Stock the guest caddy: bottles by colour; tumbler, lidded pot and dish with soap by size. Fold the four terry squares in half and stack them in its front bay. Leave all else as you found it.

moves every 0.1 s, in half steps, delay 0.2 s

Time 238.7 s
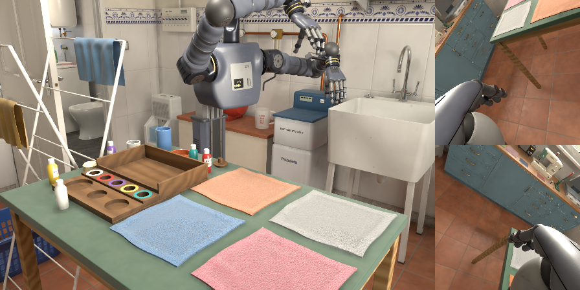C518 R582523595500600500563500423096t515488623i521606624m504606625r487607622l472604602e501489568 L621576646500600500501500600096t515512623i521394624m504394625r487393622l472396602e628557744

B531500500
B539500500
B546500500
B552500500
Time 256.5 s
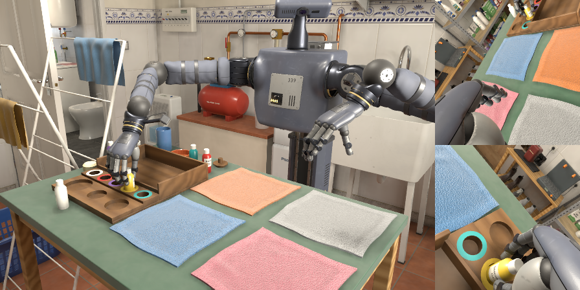C518 R432609507500600500465500406030t515524624i521569625m504568625r488563622l472565610e439544609 L570576472500600500598500518096t515512623i521394624m504394625r487393622l472396602e667557484

Rr500514500l500515500
Rr500510500
Rr500504500
hold
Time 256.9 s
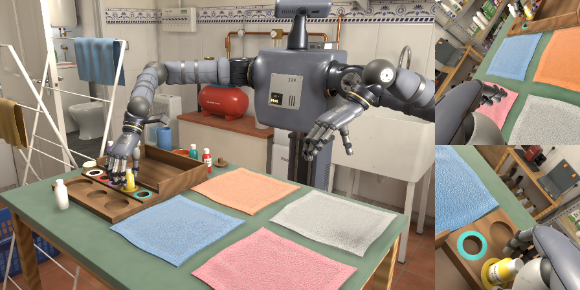C518 R432609507500600500465500406050t514515624i521579625m504579625r488578622l472581610e439544609 L570576472500600500598500518096t515512623i521394624m504394625r487393622l472396602e667557484

hold
hold
Rt501500501m500501501
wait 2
R501492502
R501480502
R500464500
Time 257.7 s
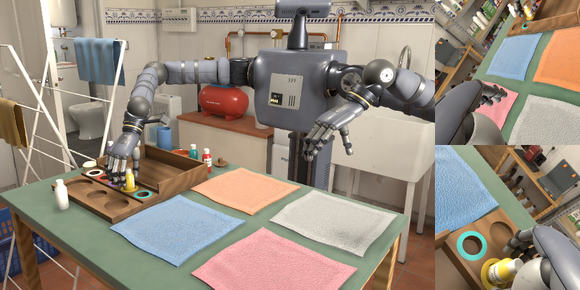C518 R432608507500600500465500406052t515513625i521580625m503581626r488581622l472583610e439544609 L570576472500600500598500518096t515512623i521394624m504394625r487393622l472396602e667557484

R500452500
R500446500
R500444500
R500444500
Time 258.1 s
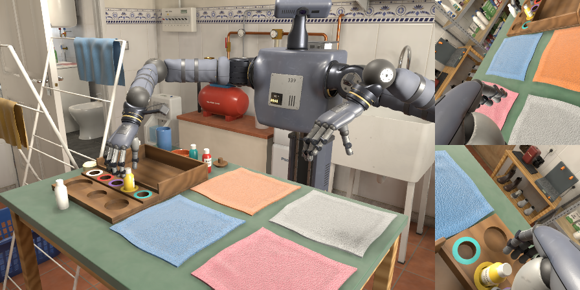C518 R432600507500600500465500406052t515513625i521580625m503581626r488581622l472583610e439541610 L570576472500600500598500518096t515512623i521394624m504394625r487393622l472396602e667557484

R502450499
R500460500
R500474500
R500488500
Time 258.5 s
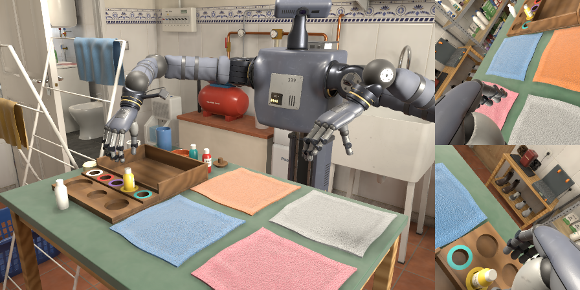C518 R432589507500600500465500406052t515513625i521580625m503581626r488581622l472583610e440537611 L570576472500600500598500518096t515512623i521394624m504394625r487393622l472396602e667557484

hold
hold
hold
R502502499499500498500
R506502498498504492500
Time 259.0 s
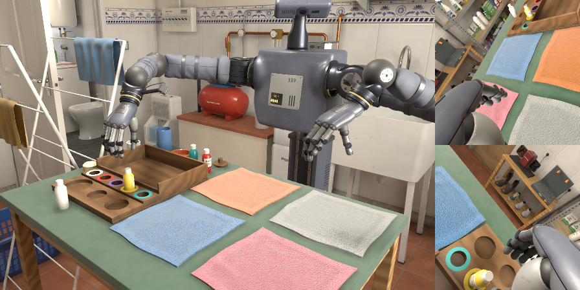C518 R432586507500600500465500406052t515513625i521580625m503581626r488581622l472583610e440536611 L570576472500600500598500518096t515512623i521394624m504394625r487393622l472396602e667557484

R512502497496508486500e501496502
R517502495494510479500e500498500
R523500492492514471500e500506506
R527498491491520465500e500506506
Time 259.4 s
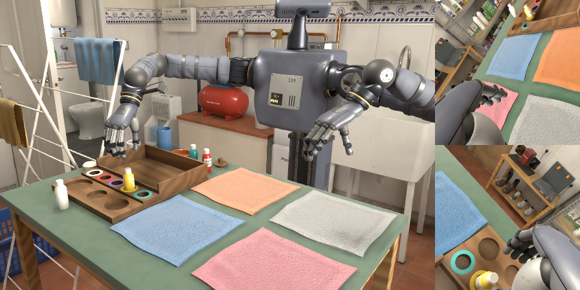C518 R435586506508600498461501408052t515513625i521580625m503581626r488581622l472583610e440536611 L570576472500600500598500518096t515512623i521394624m504394625r487393622l472396602e667557484

R530496490489524457500e499510504
R534492487489528449500e500510506
R533486485487532441500
R533480483487536435500
